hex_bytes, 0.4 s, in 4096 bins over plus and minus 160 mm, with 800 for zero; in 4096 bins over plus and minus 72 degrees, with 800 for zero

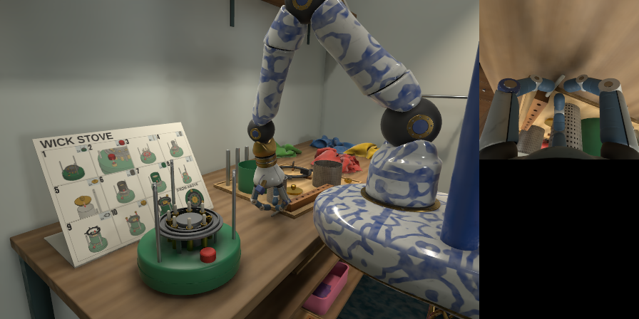R 108 367 828, 19 97 13, -64 2 77, 17, tips 0 -16 133, 14 8 132, -14 8 133. Base. Camera 394, 0 25 97, 100 -1 0

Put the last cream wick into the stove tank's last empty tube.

80280D82F7FB80781EE21800800800800800800800800800800800800
